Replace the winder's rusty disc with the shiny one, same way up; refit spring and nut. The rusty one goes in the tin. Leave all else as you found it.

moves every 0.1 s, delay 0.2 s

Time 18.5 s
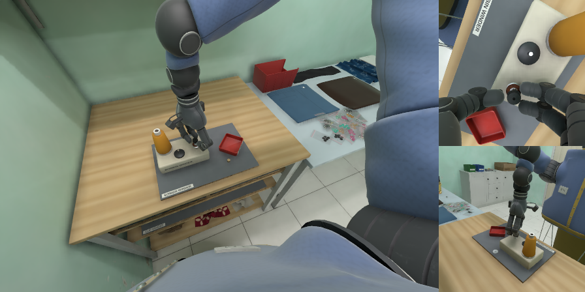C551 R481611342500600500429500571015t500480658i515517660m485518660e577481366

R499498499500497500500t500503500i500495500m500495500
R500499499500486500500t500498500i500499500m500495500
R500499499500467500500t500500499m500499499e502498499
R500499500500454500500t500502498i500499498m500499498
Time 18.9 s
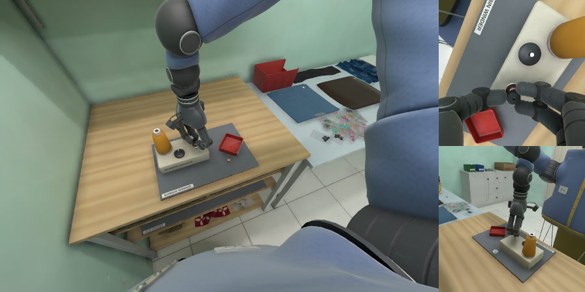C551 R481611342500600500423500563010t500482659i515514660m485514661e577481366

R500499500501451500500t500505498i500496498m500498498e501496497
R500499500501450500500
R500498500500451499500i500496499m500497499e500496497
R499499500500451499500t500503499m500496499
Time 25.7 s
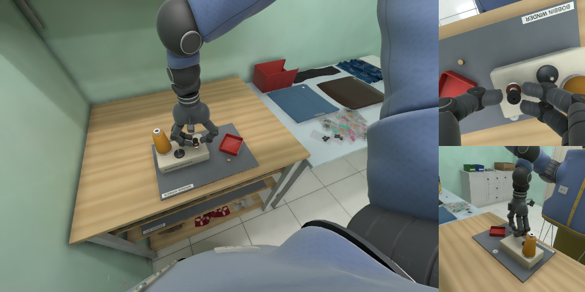C551 R481611343500600500403500522024t500476658i515522660m485522660e577478364

R498499498500543500500t500499500i500499500m500499500e503505503
R499499499500525500500t500501499i500497499m500498499
Rt500499501i500500501m500501501
Rt500502500i500499500m500499500
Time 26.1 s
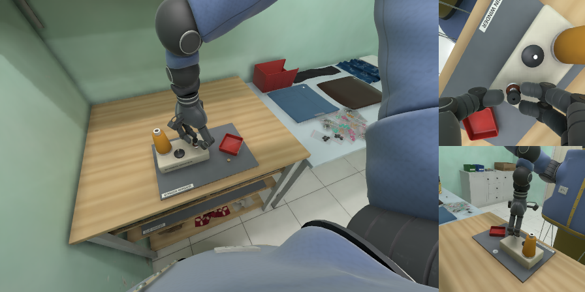C551 R481611342500600500429500570022t500477658i515521660m485521660e577479365

Rt500501501i500501501m500500501
Rt500505500i500495500m500495500
R499499498501499500500
R499499498501498500500t500504500i500495500m500495500
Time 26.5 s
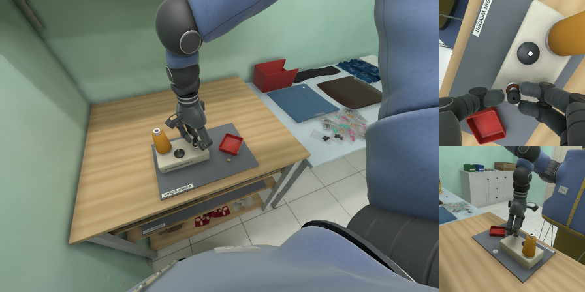C551 R481611342500600500430500572016t500480658i515518660m485519660e577479365

R499499499500497500500t500503500i500495500m500495500
R500499499500497500500t500499500i500495500m500495500
R500499499500498500500i500499500m500499500
R499499499500492500500t500501499i500499499m500499499
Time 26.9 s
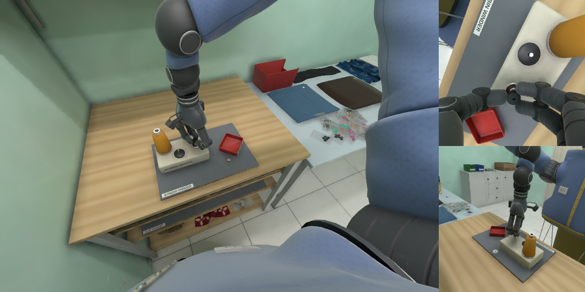C551 R481611342500600500428500569010t500482659i515514661m485515660e577479365

R500499499500475500500t500503498i500498498m500498498
R500499499500459500500t500505498i500496498m500497498e502497498
R500499500500452500500i500497498
R499498500501450500500t500504499i500496498m500496498e500495497
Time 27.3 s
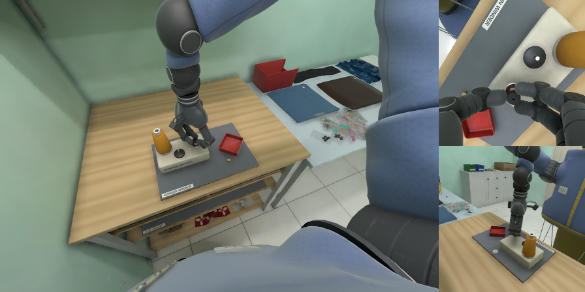C551 R481611342500600500409500542009t500483658i515513660m485514660e577478364

R499499500501450500500i500496498
R499499500500450499500e499496498
R499499500500450499500t500504498
R499498500500450500500e500495497
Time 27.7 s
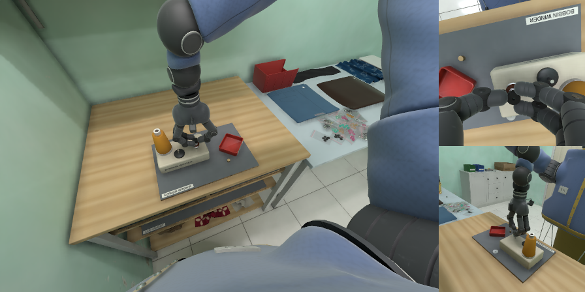C551 R481611343500600500404500471008t500483658i515512659m485514660e577476363

R498498500500450500500
R498499500501451500500e498495497
R498499500501451500500
R498498499501450500500e499496497
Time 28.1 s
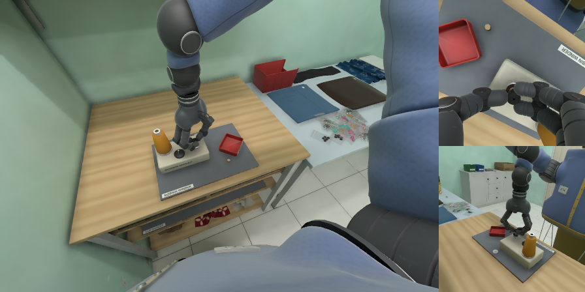C551 R481611343500600500456500410007t500483658i515512660m485514659e576474362

R498499499500449499500
R498499499500450499500e497495497
R498498499500451500500
R498498498501451500500e499495497
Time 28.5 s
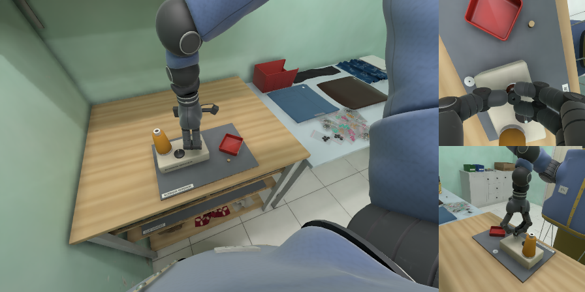C551 R480611343500600500519500402007t500483658i515512660m485514659e574472360

R498499498501451500500
R498499498500450499500e497495497
R499499498500450499500
R499498497500450500500e499494496
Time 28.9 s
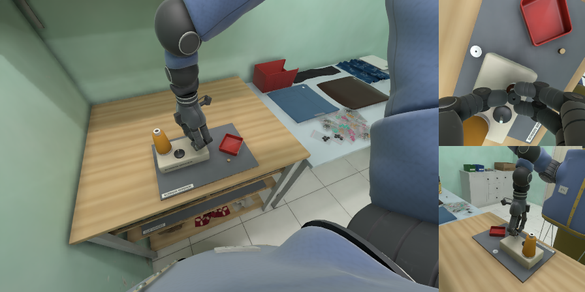C551 R480611343500600500579500439007t500483658i515512660m485514659e573469359

R499498497500450500500
R499499498500450500500e499495497
R499499498501450500500
R500498497501450500500e499495496
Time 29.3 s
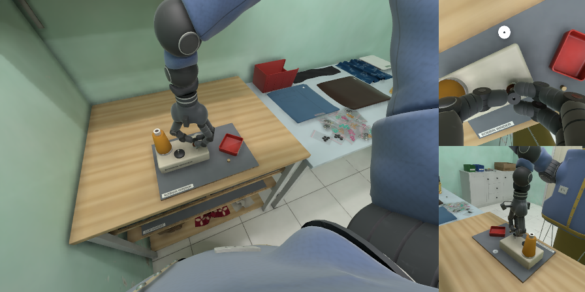C551 R480611343500600500599500516007t500483658i515512660m485514659e571467357

R500498498500450500500
R500498498500451499500e500496497
R500499498500450500500e499495496
R500499498500450500500
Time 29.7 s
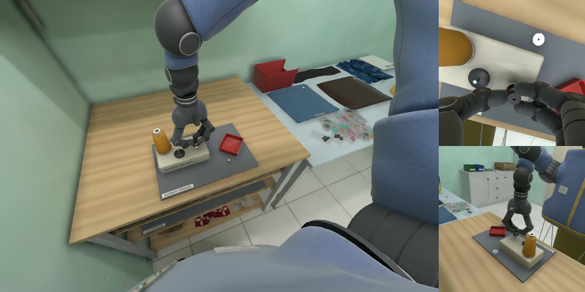C551 R480611342500600500563500578007t500483658i515512660m485514659e571464356

R501498498500451500500
R501499499501451500500e500496496
R501499499501450499500
R501498499501453499500
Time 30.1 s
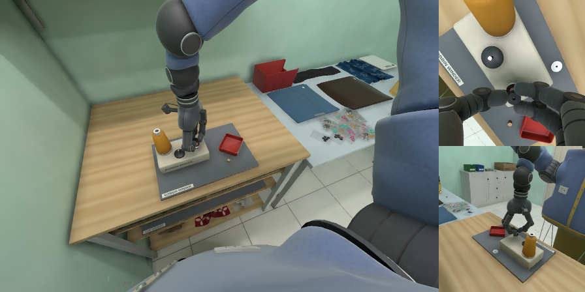C551 R480611342499600500495500600007t500483658i515512659m485513659e570462354

R500499499500470500500e501498498
R500499499500487500500
R499498499500496500500t500501499i500500499m500500499e496492494
R499499499500498500500t500495501i500507500m500506500e492486489
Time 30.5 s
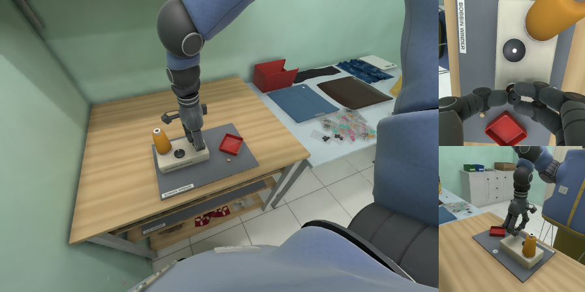C551 R481611342500600500459499591007t500483658i515512660m485513659e569460352

Rt500491501i500512501m500510501e494489491
R499498499500504500500t500491501i500512501m500511501e502502501
R499499499500521500500e512520516
R499499499500539500500t500498500i500503500m500503500
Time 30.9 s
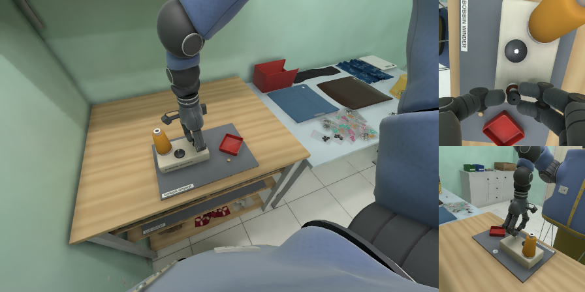C551 R481611342500600500463500593026t500475659i515523660m485523660e567456350

R499499499500547500500
R497499498500548500500
R498499499500548500500e504508506
R498499499500549500500
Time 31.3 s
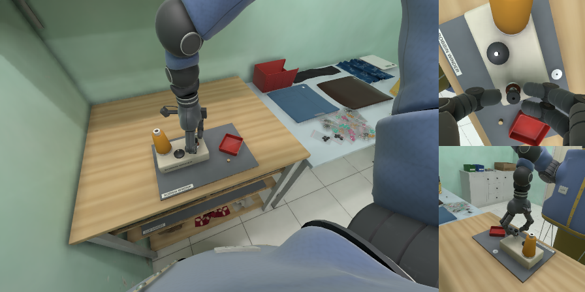C551 R480611342500600500529500596029t500474659i515525660m485525660e570463354

R498499500500548500500e504506505
R499499500500548501500
R499499500500549501500e504506504
R499499500500549500500
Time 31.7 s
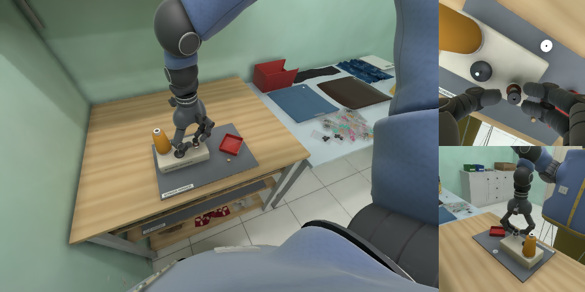C551 R480611342500600500585500553029t500474659i515525660m485525660e571465356

R498499500500549500500
R499499500500550500500e504508504
R500499500500550500500
R500499500500550500500e504506504
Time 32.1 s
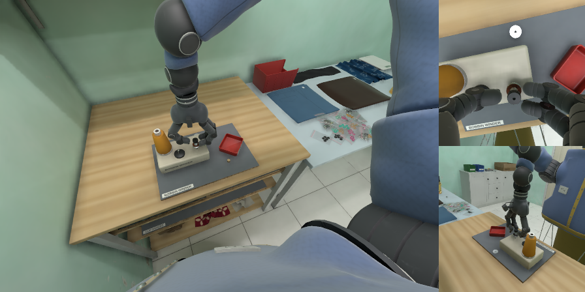C551 R480611343500600500599500483029t500474659i515525660m485525660e572467358

R499499500500550500500
R499499500500551500500e504507505
R500499500500550500500
R501499499500549500500e506507504
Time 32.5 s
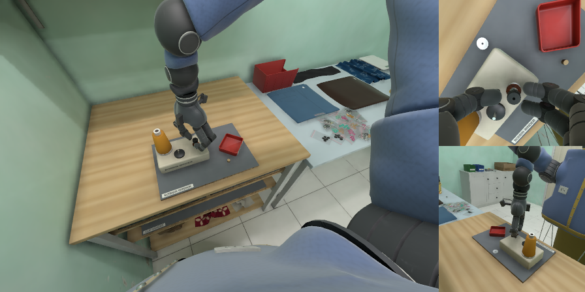C551 R480611343500600500562500421029t500474659i515525660m485525660e573470359

R501499499500548500500
R501499499500548500500e505506503
R500499499500548500500
R500499499500548500500e504506504
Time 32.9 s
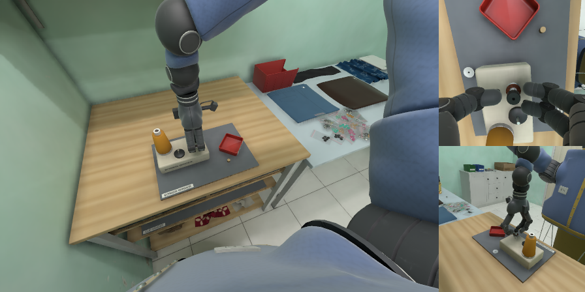C551 R481611344500600500495500400029t500474659i515525660m485525660e575472361

R500499498500548500500
R501499498500549500500e505506503
R501499498500548500500
R500498498500548500500e505506503
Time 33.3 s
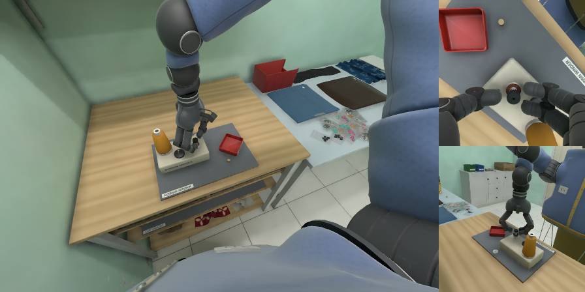C551 R481611343500600500438500422029t500474659i515525660m485525660e576475362

R499499498500548501500
R499499498500548500500t500502500i500499500m500499500e504506504
R500499498500548500500
R499499498500548500500t500504499i500498499m500498499e502505503
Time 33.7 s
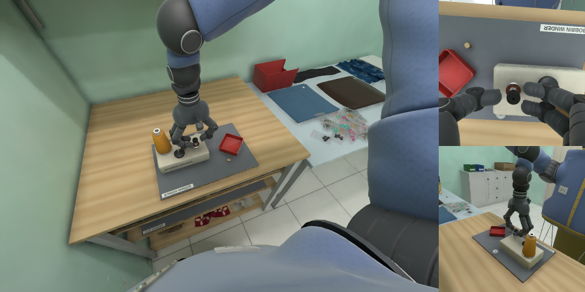C551 R481611343500600500402500480029t500474659i515525660m485525660e577477363

R499500497500548500500t500503500i500496500m500496500
R499499497500549500500t500501499i500499499m500499499e502506503
R499499498500547500500t500499500i500499500m500499500
R499498499500532500500t500499500i500499500
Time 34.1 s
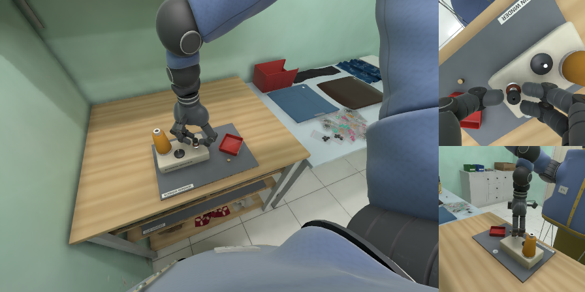C551 R481611342500600500417500556023t500477658i515522660m485522660e577479364

R499499499500514500500t500500501m500499501
Rt500501500m500499500
R499499498t500501500i500499500m500499500
hold
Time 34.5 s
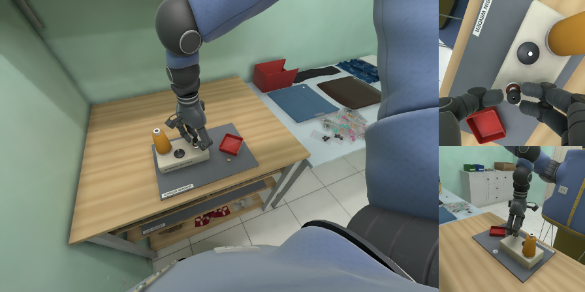C551 R481611342500600500431500572022t500477658i515521660m485522660e577480365

R499499499500499500500t500504500i500495500m500495500
R499499499500498500500
R499499499500498500500t500504500i500495500m500495500e503499500
R499499499501498500500t500503500i500495500m500495500e501497499
R500499499501497500500t500503500i500495500m500495500
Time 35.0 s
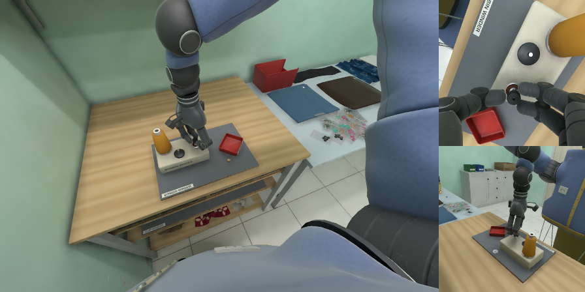C551 R481611342500600500429500570013t500481658i515516660m485517660e577480365

R500499498500496500500t500503500i500495500m500495500
R500499499500482500500t500499500i500500501m500499500
R500499500500464500500t500500499i500499499m500499499e502499499
R500499500500453500500t500502498i500498498m500498498
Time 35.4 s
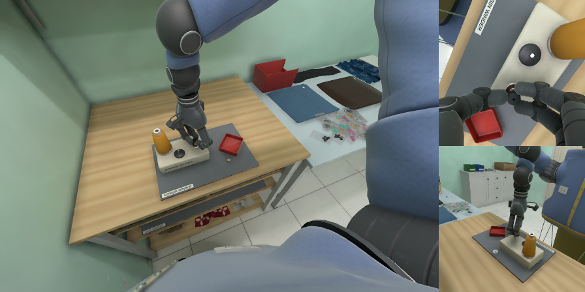C551 R481611342500600500421500561009t500483659i515513661m485514661e577479365

R500499500500450499500t500504498i500496498m500497498e501496498
R500499500501450499500
R499498500501451500500t500504498i500496498m500496498e500495497
R499498500500451500500
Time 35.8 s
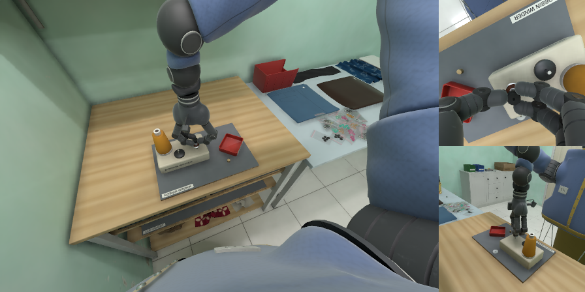C551 R481611343500600500401500486008t500483658i515513660m485513660e577477364

R499498500500450500500m500496499e501496497
R499499500500450500500t500504498i500496498
R498498500501451500500e499496497
R498498500501451499500
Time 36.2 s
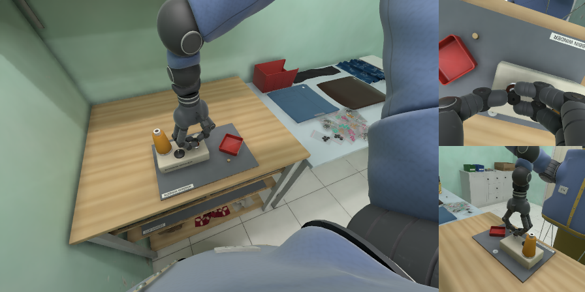C551 R481611343499600500435499424007t500483658i515512660m485513660e577475362

R498498500501450499500e497495497
R498499499500450500500
R498499499500451500500e499495497
R498499499500450500500
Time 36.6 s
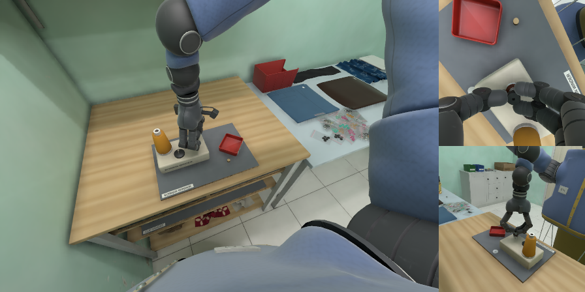C551 R480611343499600500502500400007t500483658i515512660m485512660e575473361

R497498498501450499500e496494497
R498498498501451499500
R498498498500450500500e498495496
R498499498500450500500
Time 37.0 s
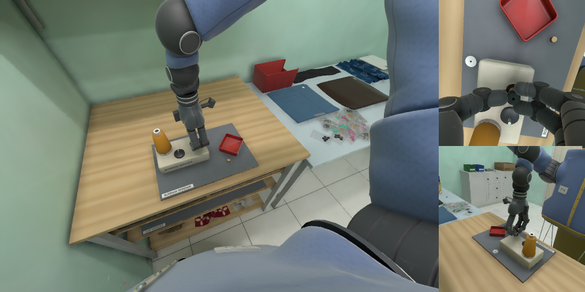C551 R480611343500600500568500426007t500483658i515512660m485512660e573470360

R498498498501450500500e498495497
R498498497501450500500
R499499497500450499500e498495496
R499499497500450499500
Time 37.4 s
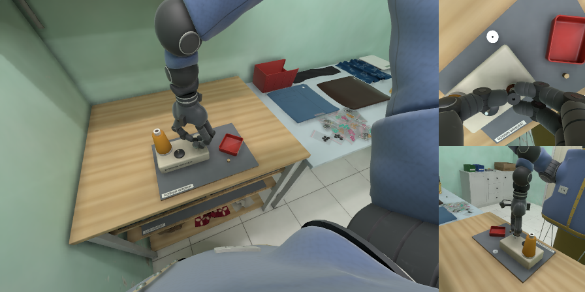C551 R480611343500600500598501481007t500483658i515513660m485513660e572468358

R499498497500450500500e498494495
R500499497500450500500
R500499497501450500500
R500498498501451500500e499496497
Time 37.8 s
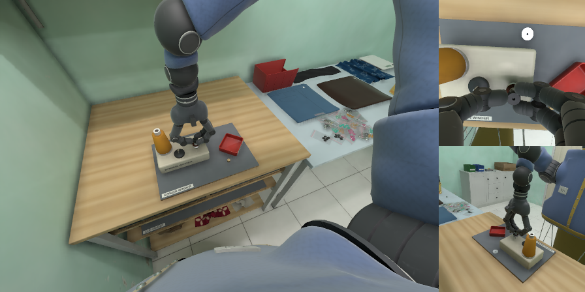C551 R480611342500600500580500560007t500484658i515513660m485513660e571465356

R500498498500451500500
R501499498500451499500e499495496
R501499498500450499500
R501498498501450500500e500495496
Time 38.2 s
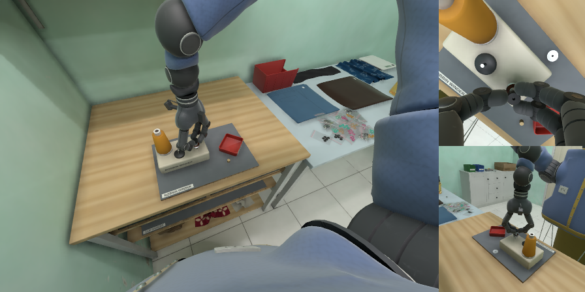C551 R480611342500600500530500595007t500484658i515513660m485513660e570463355

R501498499500450500500
R501499499500462500500
R500499499500481500500t500503499e501499498
R500498499501494500500t500502499i500498499m500498499e497493494
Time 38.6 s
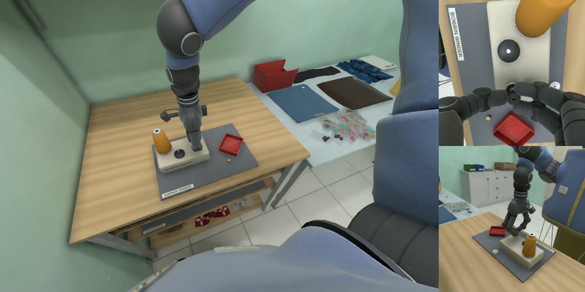C551 R481611342500600500464500593007t500484658i515513660m485513660e570461353

R499499498501498500500t500499500i500501500m500501500e492486489
R500499498500499500500t500498500i500502500m500502500e493487489
Rt500497500i500503500m500503500
R499499499500513500500t500496500i500504500m500504500e509515512
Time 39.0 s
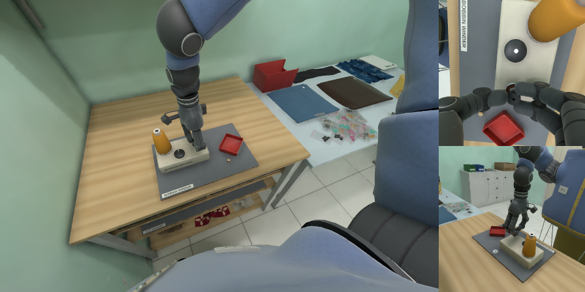C551 R481611342500600501458499591009t500482658i515514660m485514660e567456349

R498499499500533500500t500492500i500510500m500510500
R499500500500546500500t500494500i500510499m500511499
R498499499500548500500i500506500m500507500
R497498498500548500500
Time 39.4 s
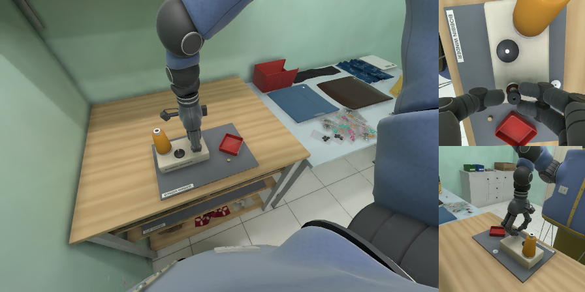C551 R481611342500600500497500600025t500475658i515522660m485523660e569461353

R498498499500548500500e504508506
R498499500500548501500m500499500
R499500500500548501500e504507505
R499499500500549500500
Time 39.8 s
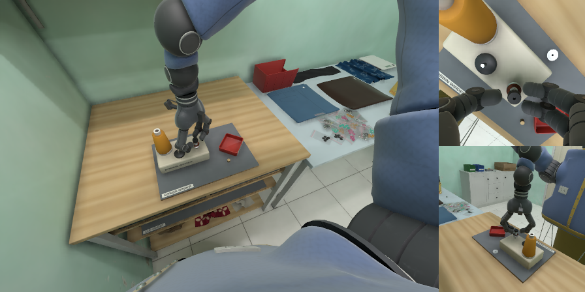C551 R480611342500600500562500579028t500474658i515525660m485525660e571464356

R499498499500548500500
R499499499500548500500e504507504
R499499499500548500500
R499499499500548500500e503506504
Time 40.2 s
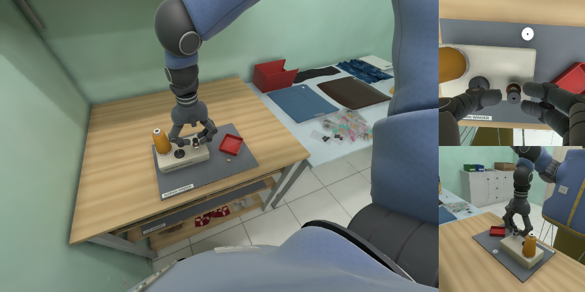C551 R480611342500600500600500510028t500474658i515525660m485525660e572466357

R499499499500548500500
R499498499500548500500e503506504
R498498499500548500500
R498498498500548500500e503506504
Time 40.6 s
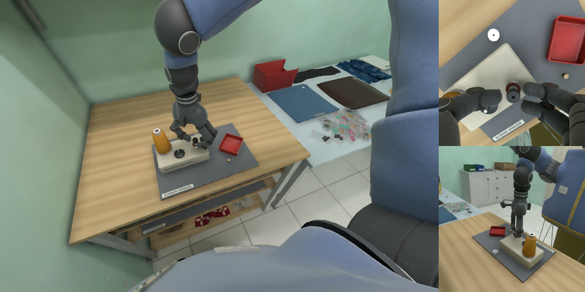C551 R480610342500600500582500443028t500474658i515525660m485525660e573469359

R498499499500548500500
R498499499500549500500e503506504
R498499500500549501500
R498498500500549500500e504506504
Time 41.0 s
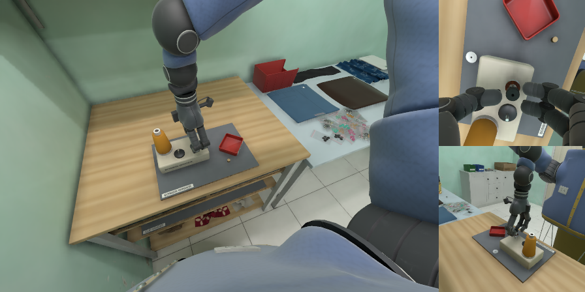C551 R479610342500600500526500403028t500474658i515525660m485525660e573471360

R499498501500550500500
R499498501500550500500e503506504
R499499502500550500500
R500499502500551500500e505507504
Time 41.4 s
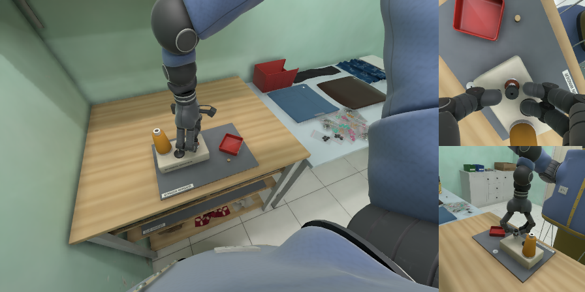C551 R479610343500600500454500411028t500474658i515525660m485525660e574473362

R501499501500551500500
R501498500500550501500e507506503
R502499500500550501500
R503499500500550500500e507507503
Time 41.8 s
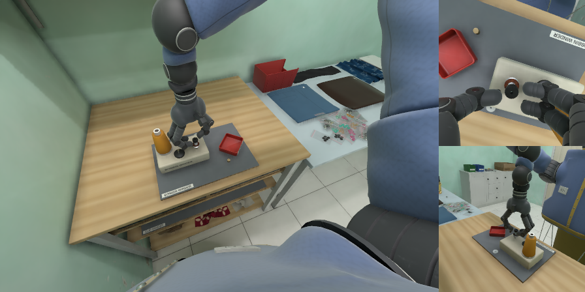C551 R479610344500600500410500457028t500474658i515525660m485525660e576476363

R503500500500549500500t500502499i500498499m500498499
R502499499500549500500t500501500i500499500m500499500e507507503
R502499498500549500500t500502499i500498499m500498499
R502499497500548500500t500503499i500497499m500497499e506505503
